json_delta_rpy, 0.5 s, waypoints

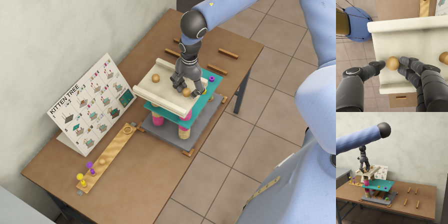R 628 -230 378, 0 0 -100, 100 2 0, 34, tips 0 -29 176, 15 29 178, -15 27 177. Base. Camera 112 474 1501, 37 -42 -83, -76 -65 -1

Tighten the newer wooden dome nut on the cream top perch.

{"arm": {"position": {"x": 2.5, "y": -1.6, "z": 0.3}, "rotation": {"roll": 0.2, "pitch": 0.1, "yaw": 51.3}, "grip": 0.25, "thumb": {"thumb_x": 0.0, "thumb_y": -2.2, "thumb_z": 1.0}, "index": {"index_x": 0.0, "index_y": -0.3, "index_z": 0.0}, "middle": {"middle_x": 0.0, "middle_y": 3.0, "middle_z": 1.0}}}
